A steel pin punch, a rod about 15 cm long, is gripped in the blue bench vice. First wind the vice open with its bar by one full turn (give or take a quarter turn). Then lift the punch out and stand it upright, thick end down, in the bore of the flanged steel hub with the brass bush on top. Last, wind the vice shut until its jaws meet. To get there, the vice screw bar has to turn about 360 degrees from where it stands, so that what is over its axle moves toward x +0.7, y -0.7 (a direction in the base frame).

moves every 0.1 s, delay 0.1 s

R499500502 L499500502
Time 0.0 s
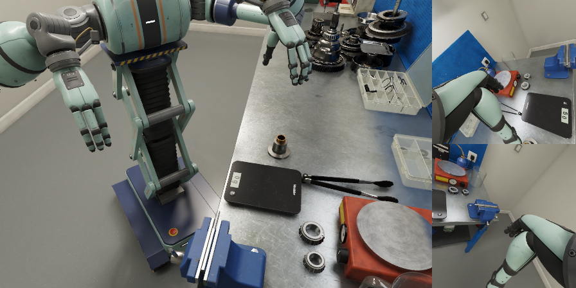C542 R435605377500600500554501416096t515488623i521606624m504606625r487607622e348596408 L543590416501600500446500584096t515512623i521394624m504394625r487393622e558586501

Rt507504501i500503499m500501500
Rt537527501i501509496m500509499r500504499
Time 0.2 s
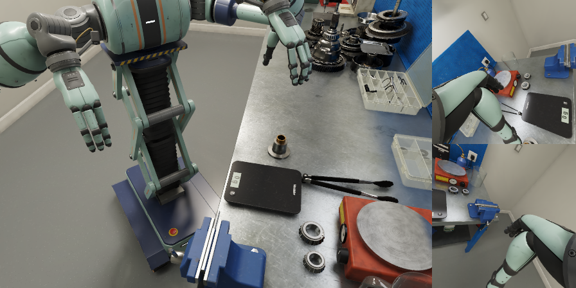C542 R435605377500600500554501416096t516489623i521606624m504606625r487607622e348596408 L543590416501600500446500584096t515512623i521394624m504394625r487393622e558586501

Rt558557487i503525486m500522495r499513495
Rt552583467i505531479m500539482r497528485
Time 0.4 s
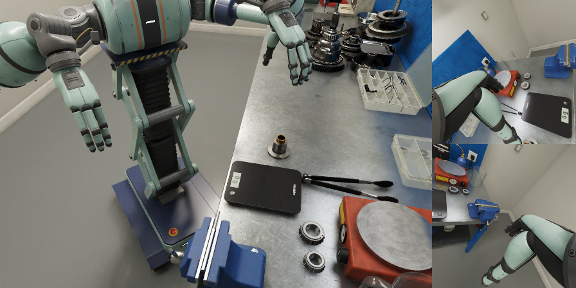C542 R435605377500600500554501416090t550510624i522614621m504616624r487611620e348596408 L543590416501600500446500584096t515512623i521394624m504394625r487393622e558586501

Rt513589453i505531475m500536479r495531480
Rt487564462
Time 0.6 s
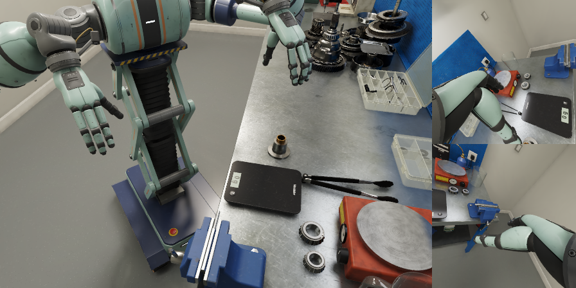C542 R435605377500600500554501416057t580568595i526637605m504643611r485632609e348596408 L543590416501600500446500584096t515512623i521394624m504394625r487393622e558586501

Ri501503496m501507493r498509492
Rt489510495i500499501m501499501r500503497
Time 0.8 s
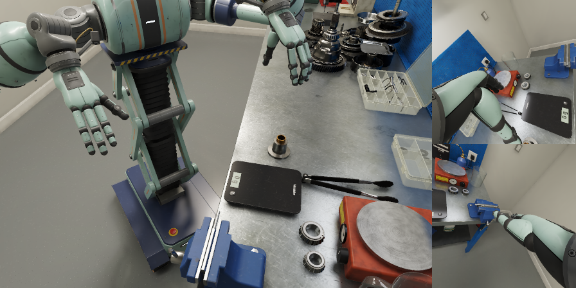C542 R435605377500600500554501416034t564598577i527643598m504651604r483641601e348596408 L543590416501600500446500584096t515512623i521394624m504394625r487393622e558586501

Rt493498505i501490510m500474517r501489509
Rt490490513i502482514m500417515r503441520
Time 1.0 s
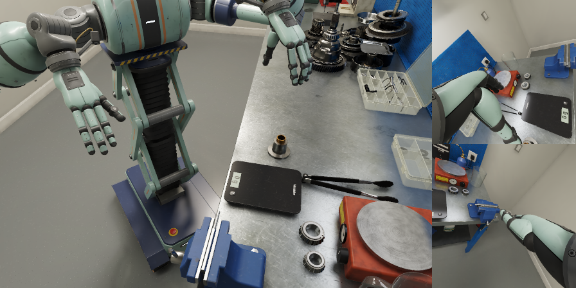C542 R435605377500600500554501416027t560600578i526638603m505645609r483640602e348596408 L543590416501600500446500584096t515512623i521394624m504394625r487393622e558586501

Rt482483516i503476516m501394474r506401493
Rt478481515i502482511m501419446r506411452
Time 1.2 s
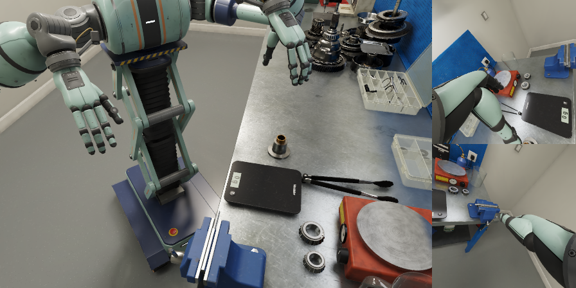C542 R435605377500600500554501416000t551592589i528621617m504572620r486585620e348596409 L543590416501600500446500584096t515512623i521394624m504394625r487393622e558586501

Rt482490505r504452439
Rt489494502i500498500
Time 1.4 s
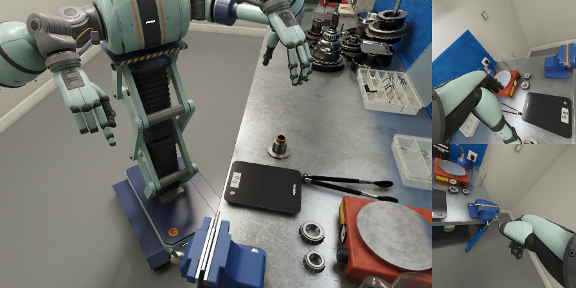C542 R435605377500600500554501416000t536582595i529610622m505540574r489537572e348596409 L543590416501600500446500584096t515512623i521394624m504394625r487393622e558586501

Rt497498498i500501499m500500493
Rt500497501i500500499m500501494r500501496
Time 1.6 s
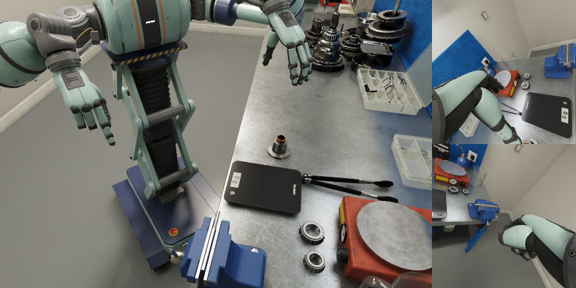C542 R435605377500600500554501416000t533580594i528608623m505540568r490537560e348596409 L543590416501600500446500584096t515512623i521394624m504394625r487393622e558586501

Ri501503498
Rt500498500i501503498 Li501500500r500511501
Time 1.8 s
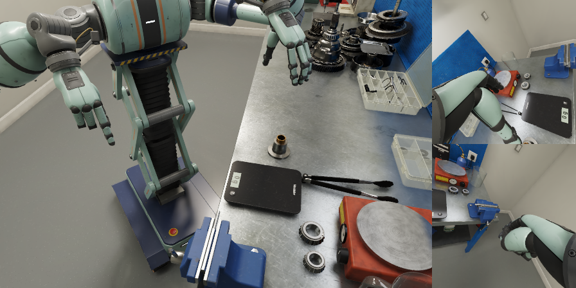C542 R435605377500600500554501416000t533579595i528606624m505541564r490538559e348596409 L543590416501600500446500584096t515512623i521394624m504394625r487393622e558586501

Li502500500m501500500r500542494
Rt499500499 Lm502500500r502564467
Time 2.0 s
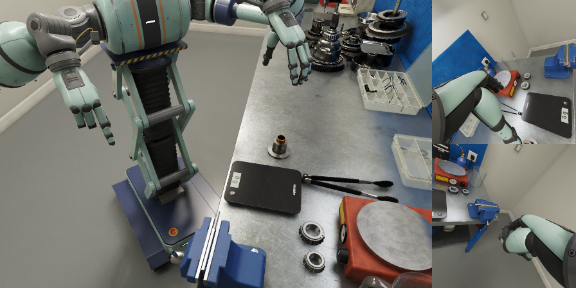C542 R435605377500600500554501416000t533578594i529606624m505541564r490538558e348596409 L543590416501600500446500584096t515512623i522395624m504394625r487408622e558586501

Ri500504498 Li502500500r503553448
Lr503526454
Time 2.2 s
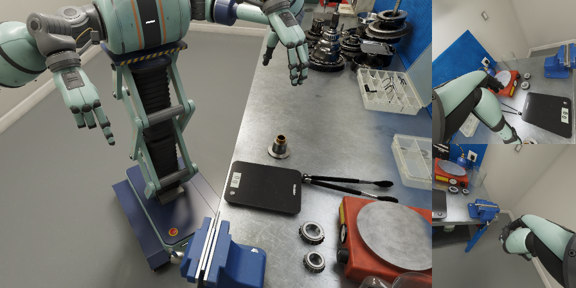C542 R435605377500600500554501416000t533578594i529606624m505541564r490538558e348596409 L543590416501600500446500584096t515512623i523395624m506394625r489456593e558586501

Lr501504475
Lr500500492
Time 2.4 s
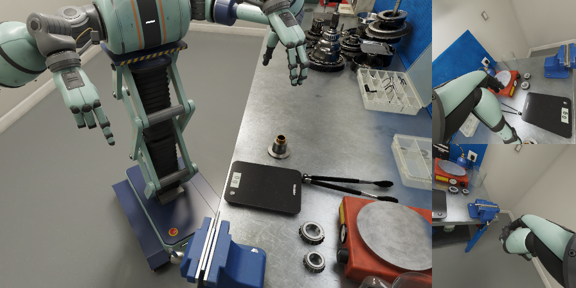C542 R435605377500600500554501416000t533578594i528606624m505541564r490538558e348596409 L543590416501600500446500584096t515512623i524395624m506394625r490460570e558586501

Li500502501r500499496
R501502499499500498500 L496500498498498501500t500496501i500507501m500504500
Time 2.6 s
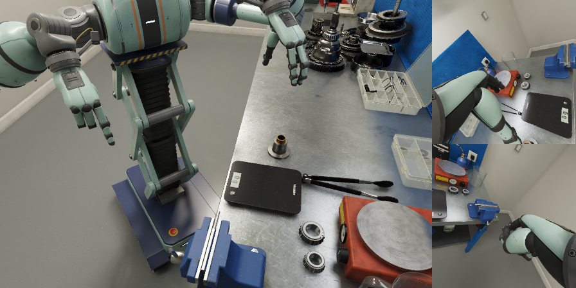C542 R435605377500600500554501416000t533578594i528606624m505541564r490538558e348596409 L543590416501600500446500584096t515512623i524395624m506394625r490460568e558586501

R503508496499500495500 L490503491496496502500t500493501i500510501m500507500
R506516492498500491500 L482508483493493504500t500490501i500511500m500510500
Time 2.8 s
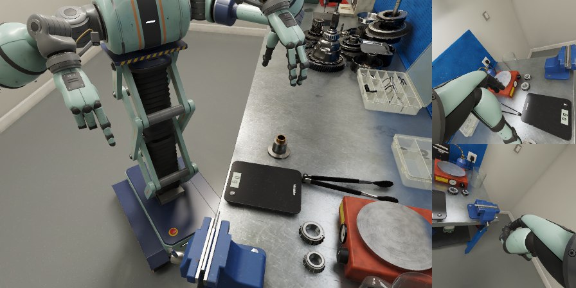C542 R436606376503600500554498416000t533578594i528606624m505541564r490538558e347597409 L542591414499600497444502583094t515509624i524402626m506397625r490459566e557586500

R509523488498499487500 L476511476491490505500t500490501i500510500m500511500
R511528486497499485500 L473513471489488506500t500489500i500510500m500511500
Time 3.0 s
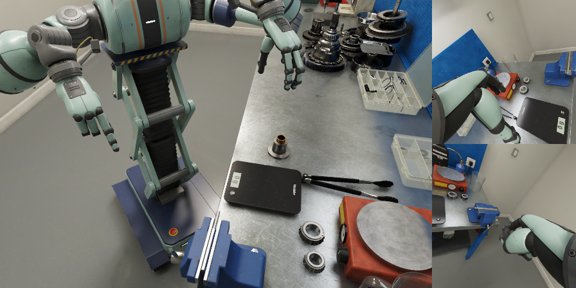C542 R439611373512599498554492416000t533578594i528606624m505541564r490538558e344599411 L537593408496599490438505578081t515502624i524408625m506404625r490459566e555589496

R511529486497500484500 L472514470488488507500t500489500i500511500m500511500
R511528487497500484500 L474515471488488507500t500489500i500511500m500511500
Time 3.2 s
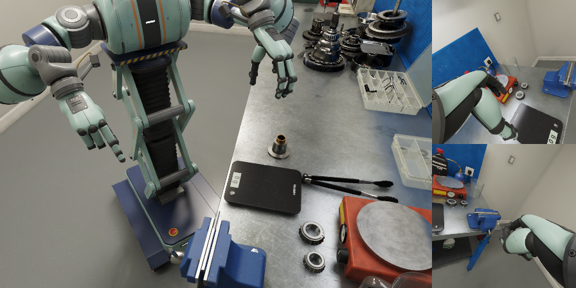C542 R442618370523597496553484417000t533578594i528606624m505541564r490538558e340602414 L531596401492598481431508572068t515496624i524415626m506411625r490459566e552592492

R512528486497500484500 L475518472488488507500t500489500i500511500m500511500
R512529486497499484500 L476520472488489507500t500489500i500511500m500512500
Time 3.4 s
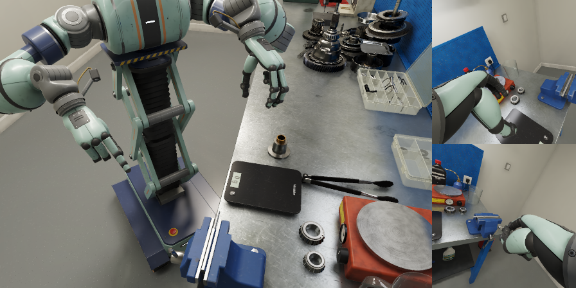C542 R445624367534594495551477417000t533578594i528606624m505541564r490538558e338605417 L526600394489595472424510564055t515489625i524421626m506418625r490459566e548596488

R512529485497499484500 L478522471488489508500t500490500i500511500m501512500e479520483
R513530485497499484500 L480526470488489508500t500490500m501512500e479520485
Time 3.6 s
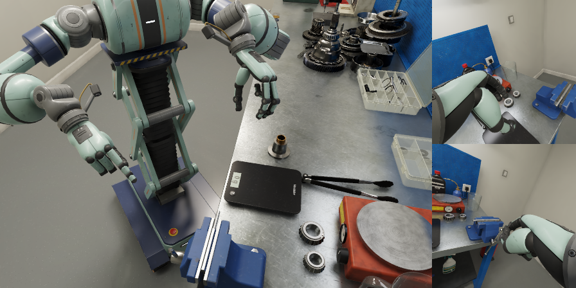C542 R448630363545589493548470418000t533578594i528606624m505541564r490538558e337609419 L521605387486592463418511557041t515483625i524428626m506425625r490459566e544601485

R513530485497499484500 L482529471488490508500t500490500i500506500m500510500
R513531485497499484500 L484531471487490509500t500491500i500504500m500505500
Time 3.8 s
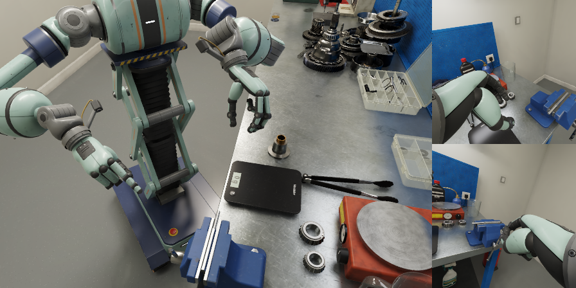C542 R452636359555583492545463419000t533578594i528606624m505541564r490538558e338614420 L517611380484587454414510549030t515477625i524432626m507432625r490459566e539605482

R513530485497499484500 L485532472487490509500t500496500m500503500
R513531486497499484500 L485534472487490508500t500500499
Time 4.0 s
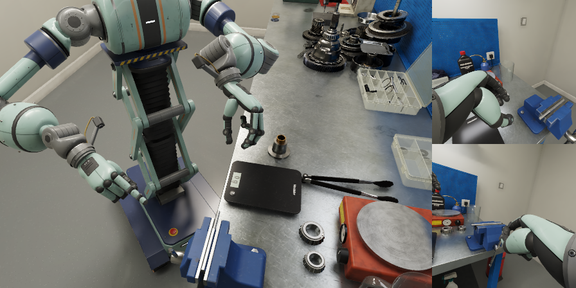C542 R455643356565576491541456420000t533578594i528606624m505541564r490538558e340620421 L514618373482581444410509542024t515473625i524434626m506434625r490459566e535612480

R512531486497499485500 L486534472487490508500t500494498i499504499m500505499r500500499
R513532486497499484500 L485535471487491509500t500498500i500501500m500501500r500501500
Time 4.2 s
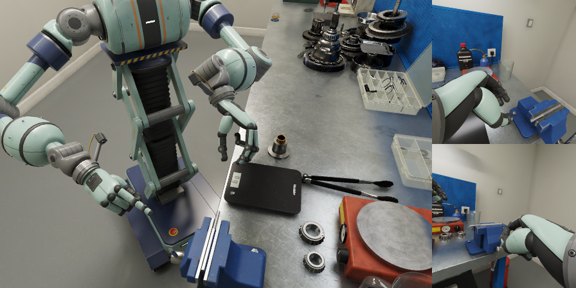C542 R458650352573568491536450421000t533578594i528606624m505541564r490538558e344627422 L511626366482574436406507534022t515473624i524435625m507435625r490459566e529617479

R514531486497499484500 L485535471487491509500e466516488
R512526488497499487500 L488529477489492507500e471507488
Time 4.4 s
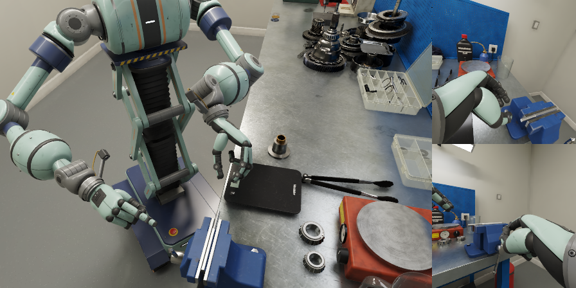C542 R462657348581558490531445423000t533578594i528606624m505541564r490538558e349631422 L508633359481567428404503528019t515471624i524436625m507436625r490460566e522622477

R508516492497499491500 L492518485492494504500i500499500e481497489
R504507498 L496508493495497502500e489494492
